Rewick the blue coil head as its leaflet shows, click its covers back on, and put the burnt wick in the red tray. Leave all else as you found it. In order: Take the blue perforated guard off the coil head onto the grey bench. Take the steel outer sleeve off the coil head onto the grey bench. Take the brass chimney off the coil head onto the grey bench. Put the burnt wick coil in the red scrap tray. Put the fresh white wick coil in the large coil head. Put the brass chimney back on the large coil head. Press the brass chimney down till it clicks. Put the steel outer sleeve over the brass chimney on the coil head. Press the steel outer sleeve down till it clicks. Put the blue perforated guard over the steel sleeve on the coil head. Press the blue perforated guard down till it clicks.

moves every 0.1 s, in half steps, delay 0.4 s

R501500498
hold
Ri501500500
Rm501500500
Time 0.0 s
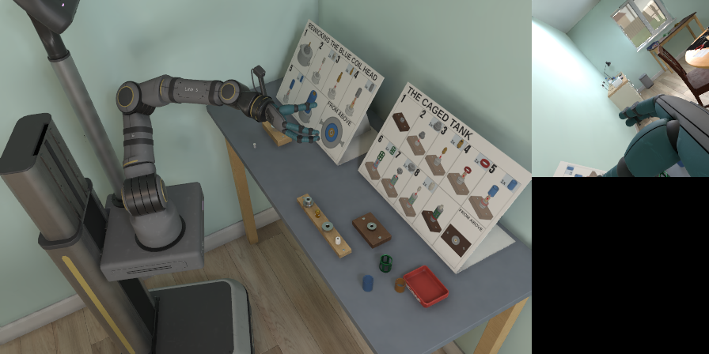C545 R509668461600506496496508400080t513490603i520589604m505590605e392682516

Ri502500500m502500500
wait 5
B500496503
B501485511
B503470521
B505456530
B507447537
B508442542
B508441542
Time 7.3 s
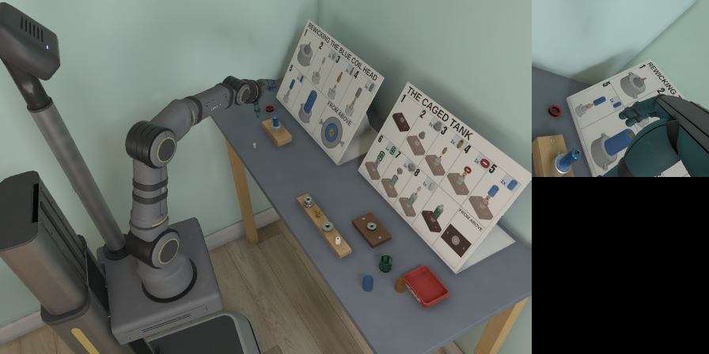C545 R477715545514596525546472584080t513492604i520584605m505586605e421662445

R516546524486500509500t500512500m500488500
R512532516491500508500t501512499i500495499m500495499
R506518508t500499500i500497500m500499500
Rt500501500i500498500m500498500
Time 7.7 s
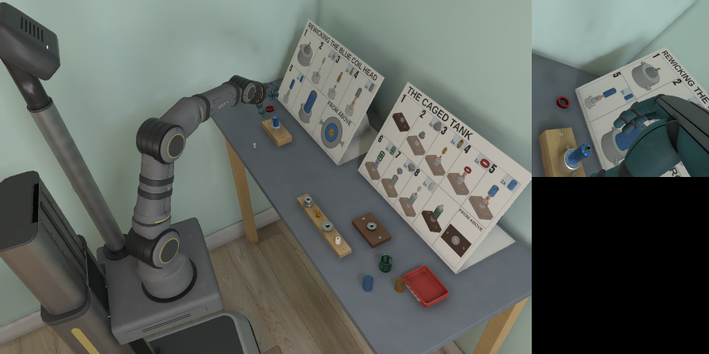C545 R480724550509598516548482586049t513507605i520568606m505571605e426667454

Rt500513497i499493499m500492498
Rt500501500i500499500m500498500
Rt500509498i500495499m500496499
R503500500498500499500t500494501i501503500m500503501
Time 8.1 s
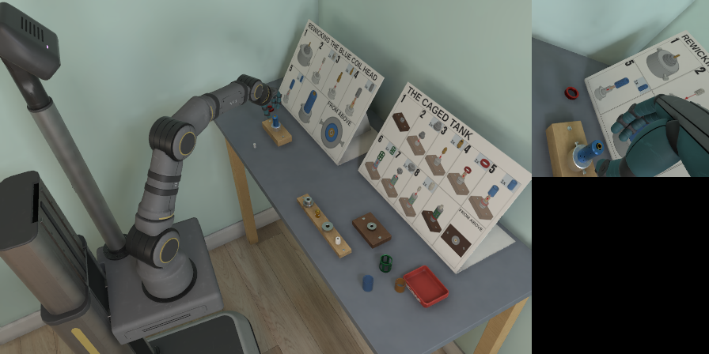C545 R481729553505599510549489586034t513516604i520562605m505564605e428671458

R505506504496500502500
R508514509490500505500
R511528515486500509500
R514542517484500510500t500503500i500498500m500498500
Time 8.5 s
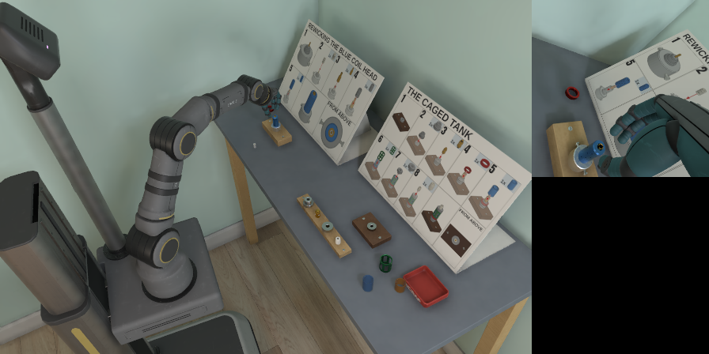C545 R481729553505599510549488586022t513523603i520558605m505559604e428671458

R511548512t500505500i500496500m500496500
R506542505m500495500
R503528500t500504500i500496500m500495500
R501512498t500504500i500496500m500495500
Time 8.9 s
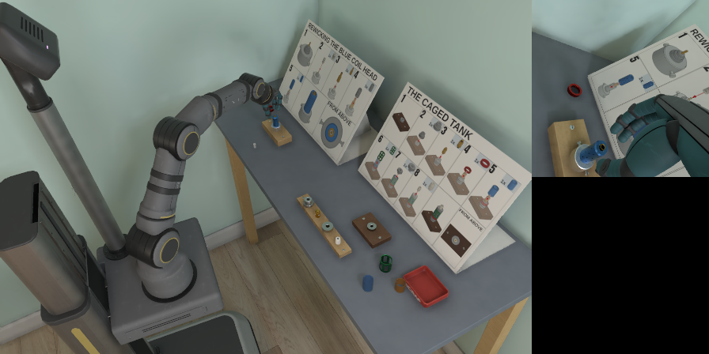C545 R482733555502600504549495587031t513518604i520561605m505561605e431676463

Ri500496500m500495500
Rt499503500i500496500m500495500
Rt500498500i500496500m500495500
Rt500498500i500496500m500495500
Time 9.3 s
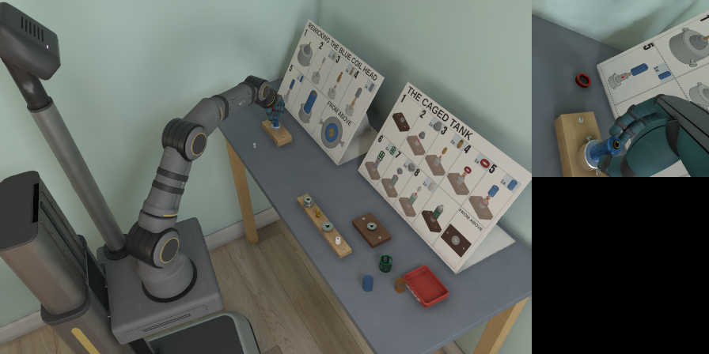C545 R483740556500600501549499587020t513523604i520556605m505555605e432678465

Rt500503499i499500500m500499499
Rt500510498i499498499m500497498
Rt501515496i499495498m500495497
Ri499494498m500494497
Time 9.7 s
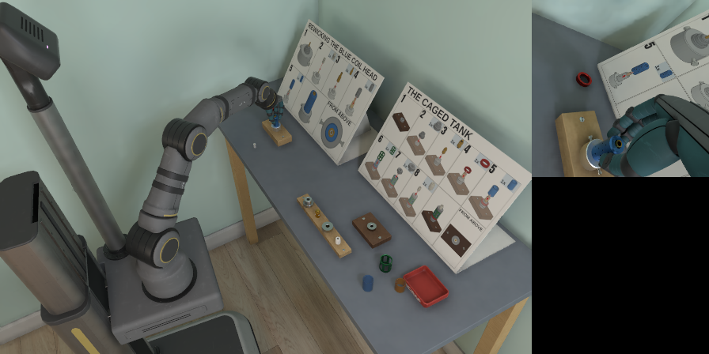C545 R483740556500600501549499587014t513524604i520552605m505550605e432678465

R503496503t501513496i499493498m499493497
R505496507
R508494509t501514496
R508494509t502516495i499494498
R503492503
R500488494
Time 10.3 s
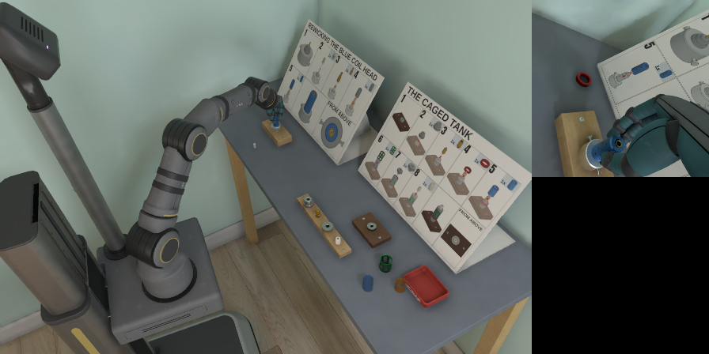C545 R483740556500600501549499587011t513526604i520551605m505548604e432679466

R497480492
R497470492500500500500
R498454493
R497440497t501514495i498491497
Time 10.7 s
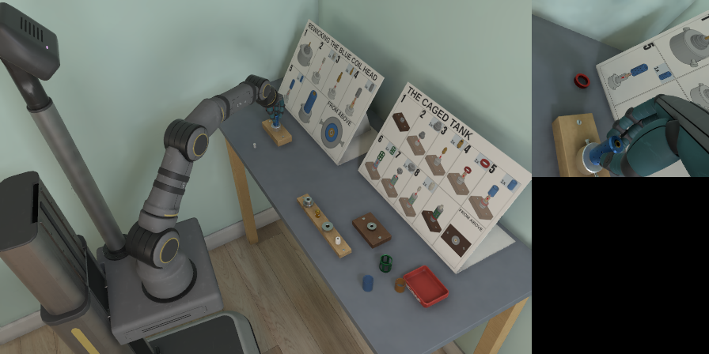C545 R483739557500600500549500587011t513526604i520551605m504548604e433679466

R481444507
R459458520
R429474539
R409490550
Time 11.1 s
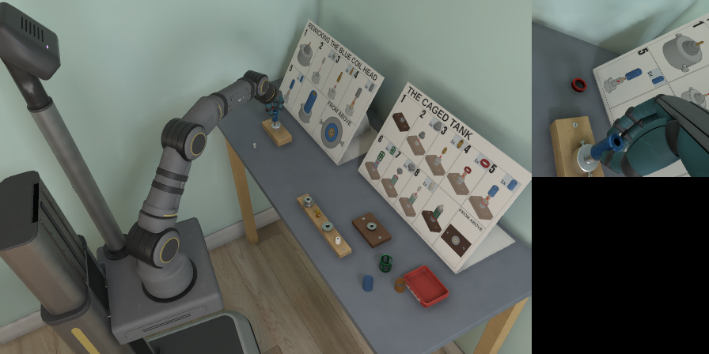C545 R483732556500600500549500587010t513528604i520553605m504548604e432677465

R400510554
R407532549
R430564535
R458590521m501496499
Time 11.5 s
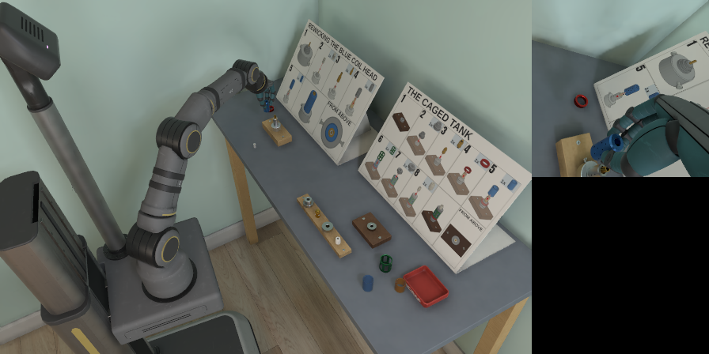C545 R473726561500600500549500587010t513528604i520553605m504548604e427677467

R482596508
R493586502
R498562499
R500542497t501510497i499492498m500497498
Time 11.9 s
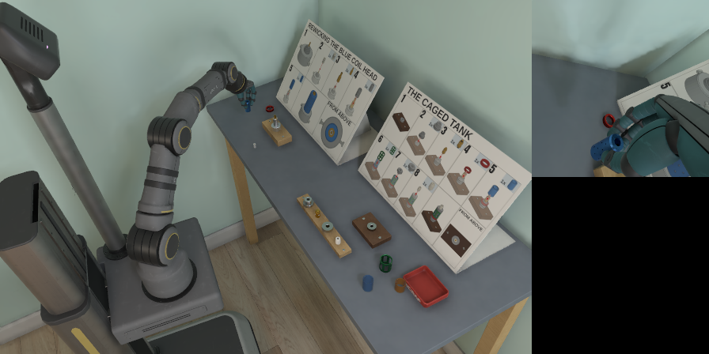C545 R459736568500600500549500587010t513528604i520553605m505548604e422679471

R503524497t500503499i500497499m500499499
Rt500499500i500501500m500501500
Rt500499500m500501500
R501500498t501499500i499502500m500502500
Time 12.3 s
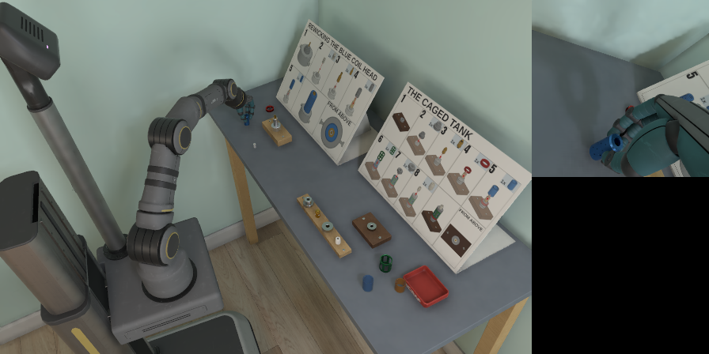C545 R458748569500600500549500587010t512528604i520553605m506548605e421681473

Rt500498500i500503500m500503500
Rt500494500i500506500m500508500
Rt500492500i500507500m500510500
Rt500494500i500504500
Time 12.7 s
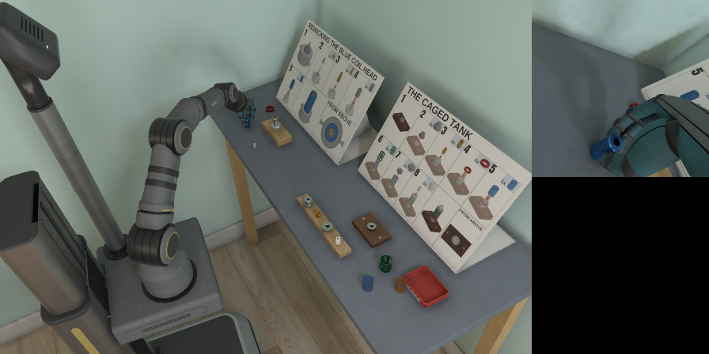C545 R458750569500600500549500587015t512525604i520555605m506550605e422681473

hold
R501490498t500501500i500498500m500500501
R501476498
R501452498m500499500
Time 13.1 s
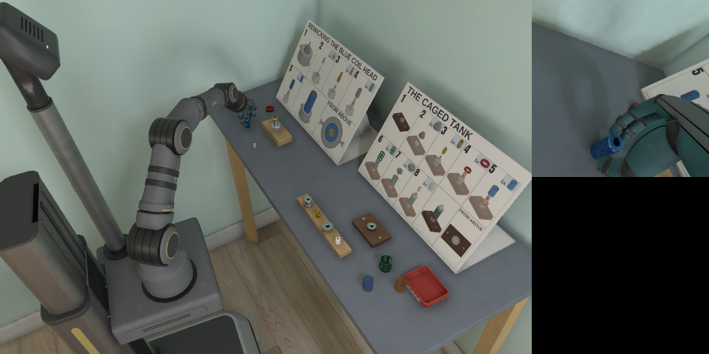C545 R458750569500600500549500587029t512519604i520561605m506559605e422682473

R501426498
R511414494
R527416484
R553436469
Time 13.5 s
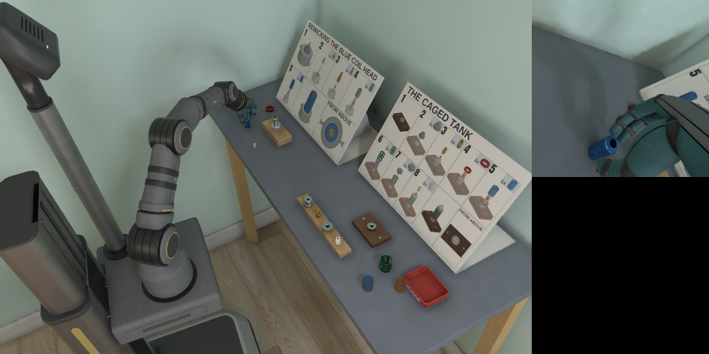C545 R458746569500600500549500587027t512519604i520559605m506560606e422681473

R582462454
R598484445
R599502443
R584518451
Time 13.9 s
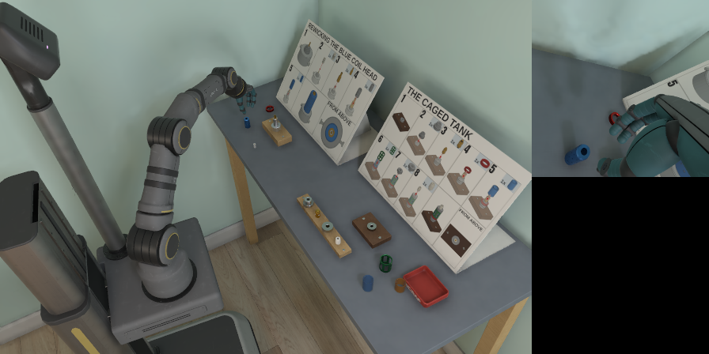C545 R462733567500600500549499587027t512519604i520559605m506559605e423678469

R559536466
R534546479500502500500t500504500i500495500m500495500
R515546492
R507536495i500494500m500495500
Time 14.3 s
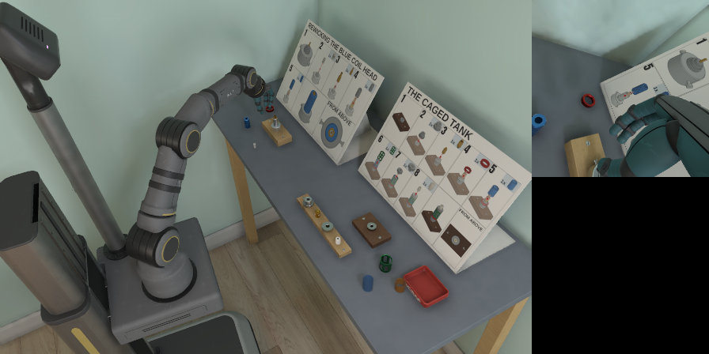C545 R479732558500600500549500587027t512519604i520559605m506559605e430677465

Rt500503500i500494500m500495500
Rt500503500i500494500m500495500
Rt500503500i500494500m500495500
Rt500503501i500494500m500495500
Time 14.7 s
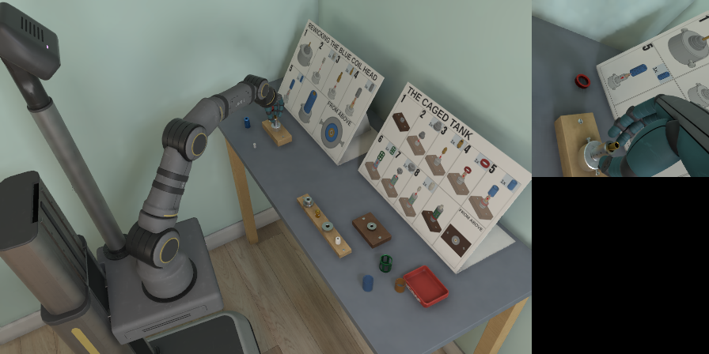C545 R483740556500600500550500587019t512523604i520554605m506555605e432678465

Rt500504500i499499499m500495500
Rt500499500i499500499m500495500
Rt501504499i499495499m500499499
Rt501509497i499492498m499498497
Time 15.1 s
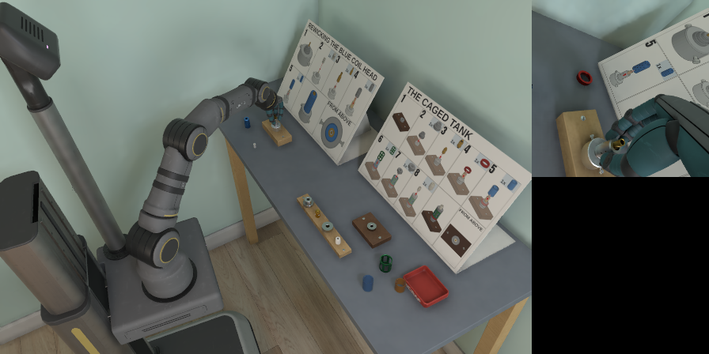C545 R483741556500600500550500587011t512525604i521549606m506549605e433679465

Rm499498498
R500494497
R500484497t501507498
R501468498
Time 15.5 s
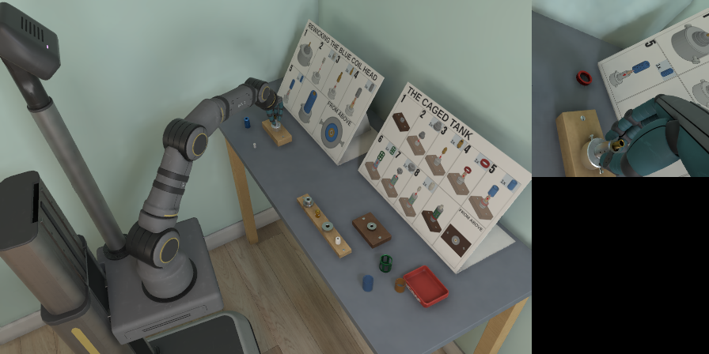C545 R483740556500600500550500587009t513526605i521548606m505547605e433679465

R501452498
R494444500
R483444501
R461458503
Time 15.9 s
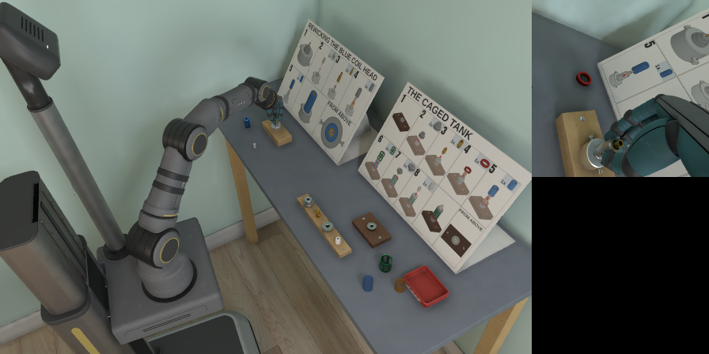C545 R483738556500600500550500587008t512527604i521548606m505547605e432678465

R431474506
R413498509
R407524509
R425554507
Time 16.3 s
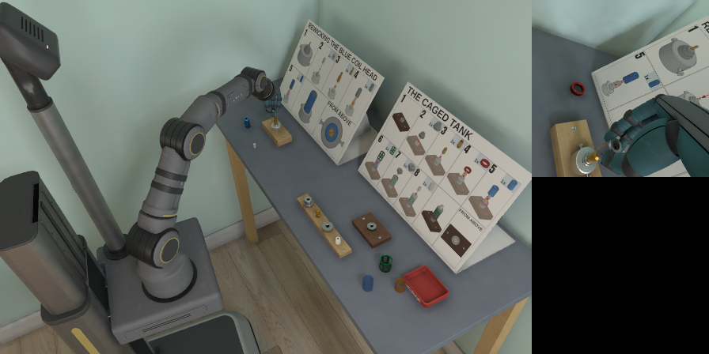C545 R480730556500600500550500587008t512527604i521548606m505547605e430676464

R451582505e473502513
R476592500
R490588499
R498568499
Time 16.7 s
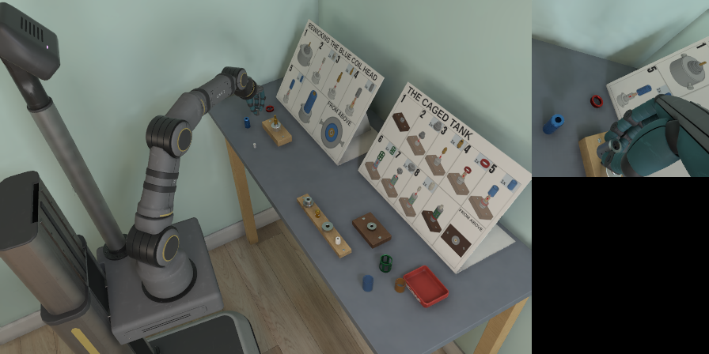C545 R465733558500600500550499587008t512527604i521548606m505547605e423672463

R501548498
R501530498t501504499i499496499m500499500
Rt501500500i500499500m500499500
R501506498t500499500i500501500m500501500
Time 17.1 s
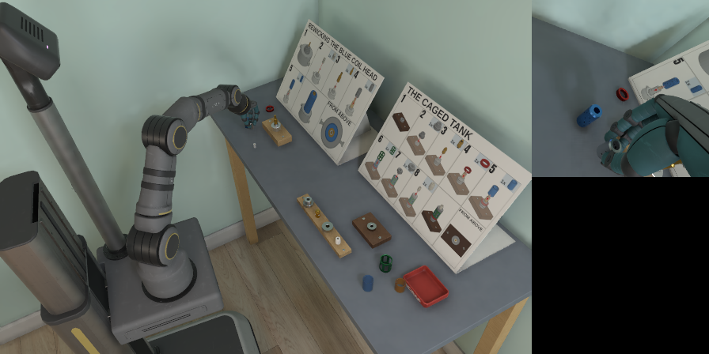C545 R462748558500600500550500587008t512527604i521548606m505547605e421674466

Rt500498500i500502500m500502500
Rt500498500i500502500m500503500
Rt500497500i500503500m500503500
Rt500493500i499511499m500510500
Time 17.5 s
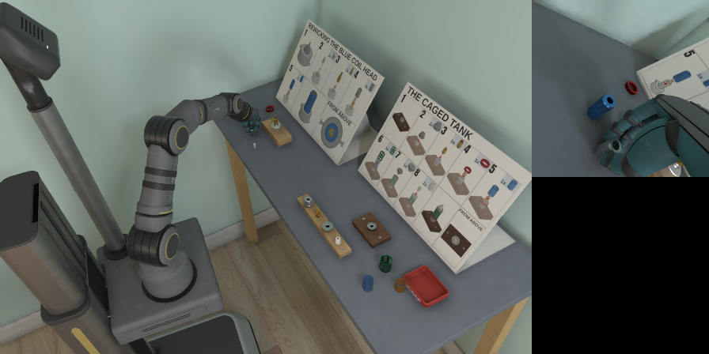C545 R462752558500600500550500587010t512525604i522549606m505547605e422675467

Rt501495500i499509499
Rt501498500
hold
R501490498t501505500i499497500m500498500
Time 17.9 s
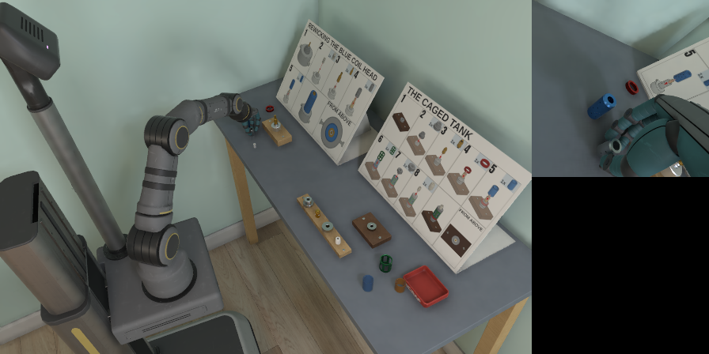C545 R462752558500600500550500587018t512522604i521553606m505552605e422675467

R501478498t501506500
R501456498t500501500i500499500m501500500
R501432498t500499500i500499500m501500500
R507414498
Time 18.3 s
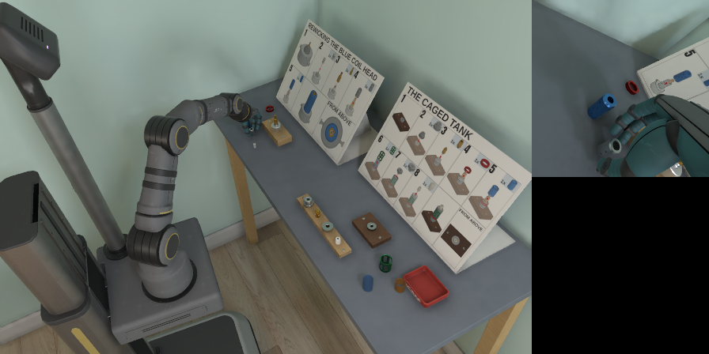C545 R462752558500600500550500587026t513520604i520559605m505558605e422675467

R517408496m500499500
R538422493
R567446490
R588474487
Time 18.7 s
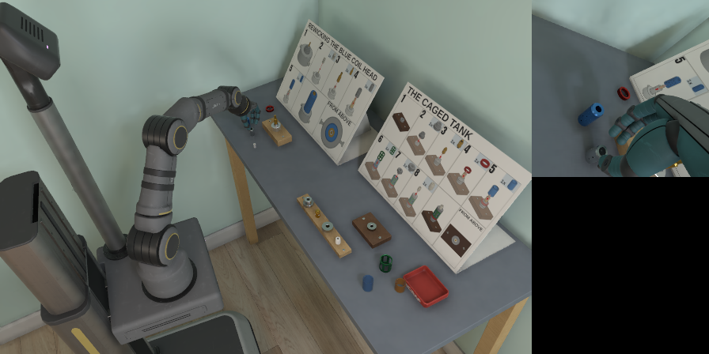C545 R462742558500600500550499587022t513522604i520557605m506557605e421673465

R597498486
R581518489500498500500
R553538493
R528546495t500504500i500495500m500495500
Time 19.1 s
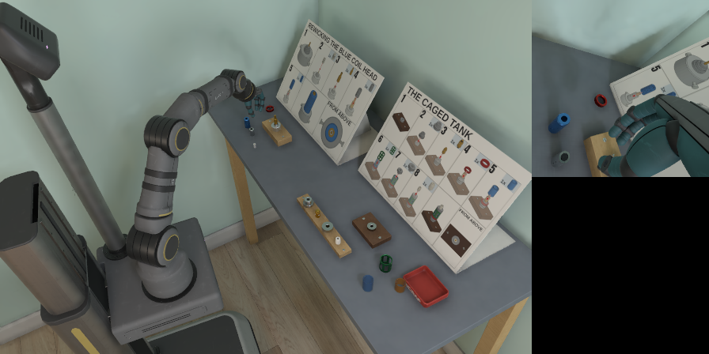C545 R472731557500600500550500587022t513522604i520556605m506557605e425673463

R511546496
R503534497t500504500i500495500m500495500
Rt500504500i500495500m500495500
Rt500504500i500495500m500495500
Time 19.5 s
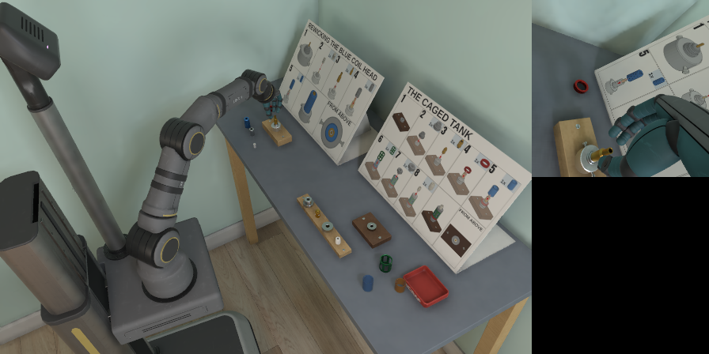C545 R483736556500600500549500587020t513522604i520555605m506556605e432678465

Rt500504500i500494500m500495500
Rt500504500i500494500m500495500
Rt499500500i500498500m500499500
Rt500504499i499497499m500498499
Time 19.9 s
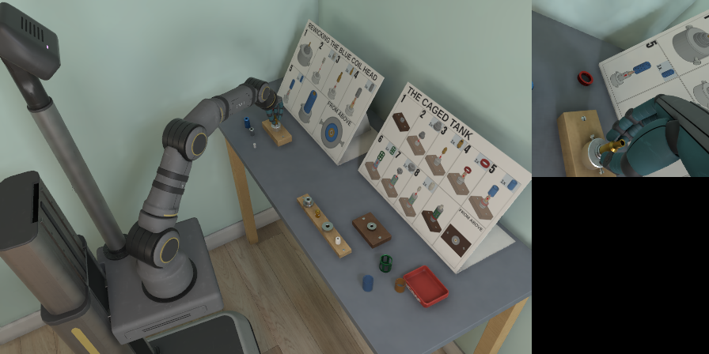C545 R483741556500600500549500587009t513527604i520549606m506549605e432679466

Ri499498498
hold
hold
R501488498
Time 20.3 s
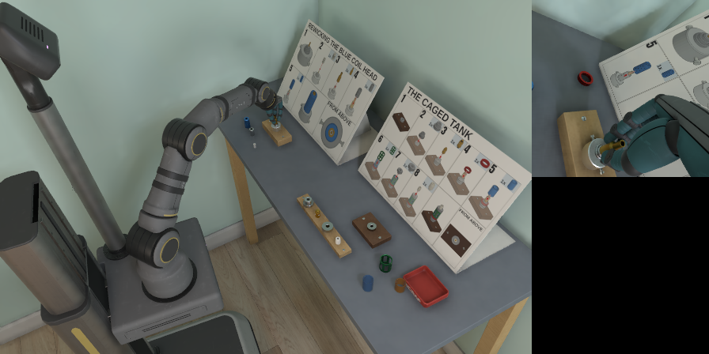C545 R483741556500600500549500587006t513528605i520546606m506547606e432679466

R500476497
R499462492
R497458479
R489464451
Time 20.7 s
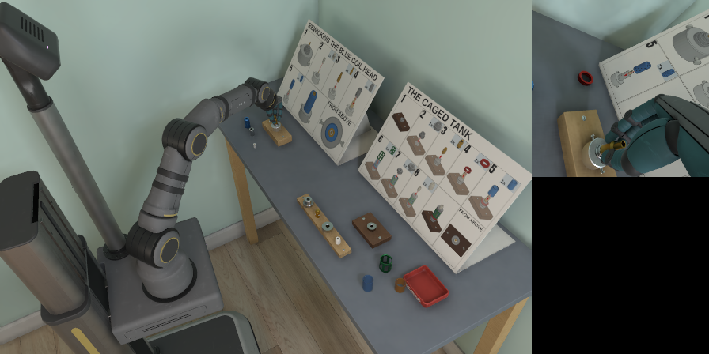C545 R483740556500600500549500587005t513528605i520547605m506547606e432679466

R480478422
R471496399
R468514390
R473544405
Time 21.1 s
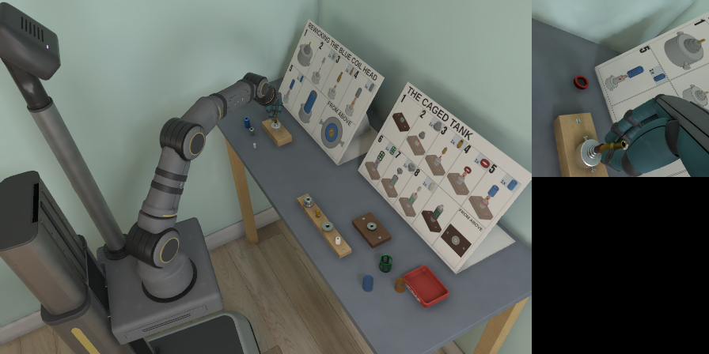C545 R482734553500600500549500587005t513528605i520547605m506547606e431675462

R481568430
R490582462
R496578483
R500562494t501504499
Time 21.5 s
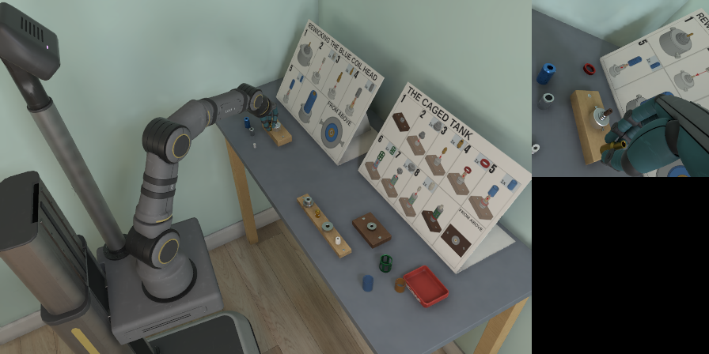C545 R478736536501600501549499587005t513528605i520547605m506547606e425665449

R501542496t501503499i499499500
R501524498t500501500i500499500m500499500
R501512498t500499500i500501500m500501500
Rt500498500m500502500
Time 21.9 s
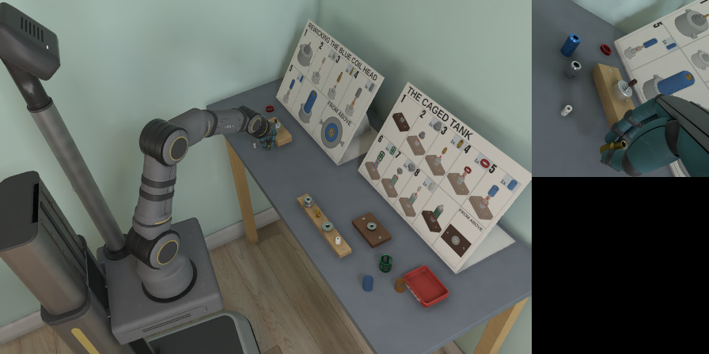C545 R476749531500600500549500587005t513528605i520547605m506547606e427665449

Rt500498500i500502500m500502500
Rt500497500i500503500m500503500
Rt500495500i500507500m500507500
Ri500507500m500508500
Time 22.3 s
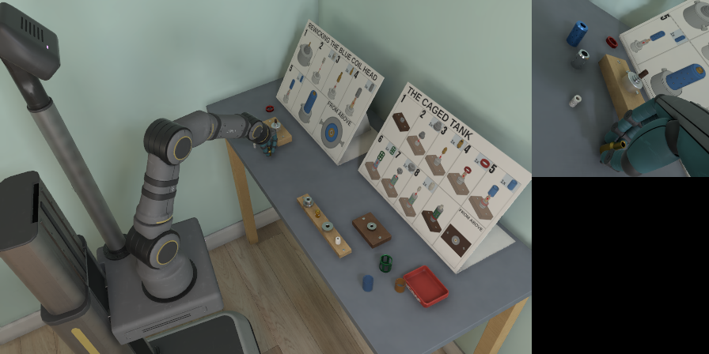C545 R476752531500600500549500587008t513527605i520548605m506548606e428666450

hold
Ri500503500
Rt500503500i500499500m500498500
R501488498t500503500
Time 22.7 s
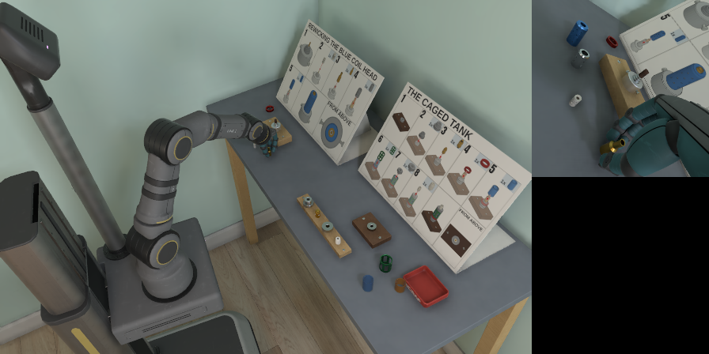C545 R476752531500600500549500587018t513523605i520554605m506554606e428666450

R501474498
R501450498
R500432500
R502422510
R509424523
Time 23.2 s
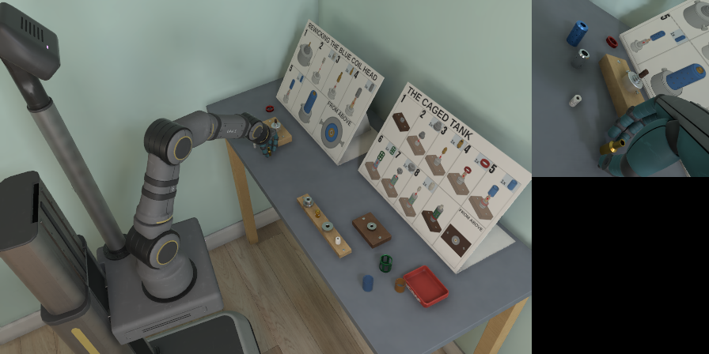C545 R476752531500600500549500587018t513524605i520555605m506554606e427666450

R516446551
R524468576
R528488593
R530498597
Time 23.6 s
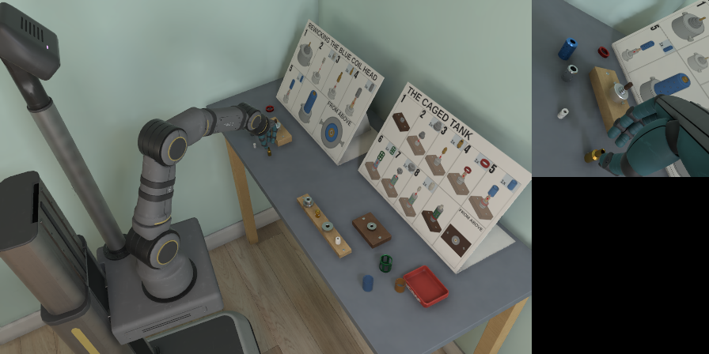C545 R476740532500600500549500587017t513525605i520554605m506554606e425664448

R526512583
R519526564t500503500i500497500m500497500
R511532539t500506500i500495500m500494500
R506532518i500494500m500494500
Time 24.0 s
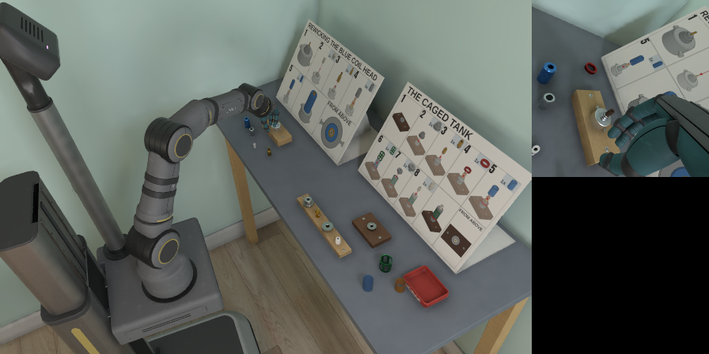C545 R480735545500600500549500587017t513525605i520554605m506554606e429671458

R502522504m500497500
Rt500505498i499497499m499497498
Rt500502500i500498500m500498500
R501500498t500503499i500498499m500498499
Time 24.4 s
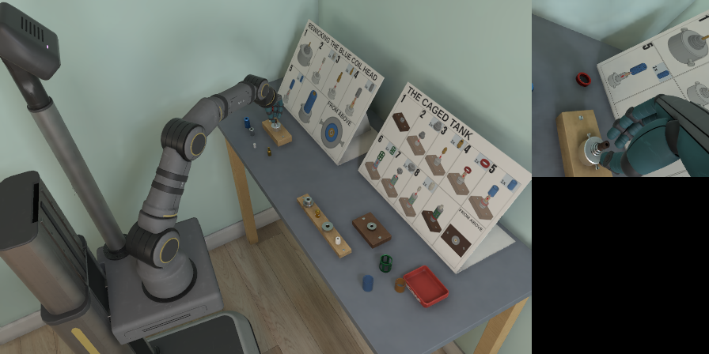C545 R483739556500600499549500587010t513528605i520551606m506550606e433679466

Rt500504499m500498500
Ri499498499
hold
hold
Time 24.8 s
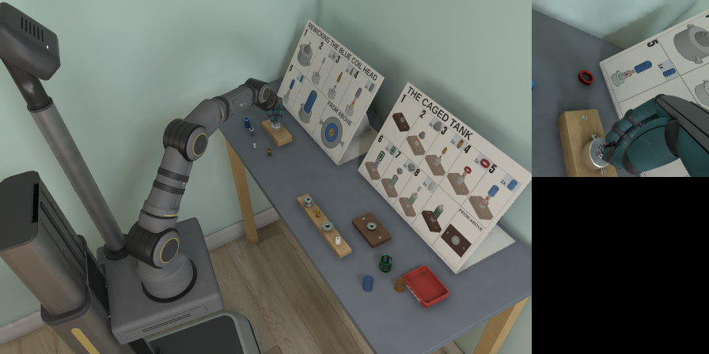C545 R483741556500600500549500587003t513531605i520547605m506546605e433679466

R501484498
R503470497500502500500
R513460482501504498500
R524462463504508495500m500499499
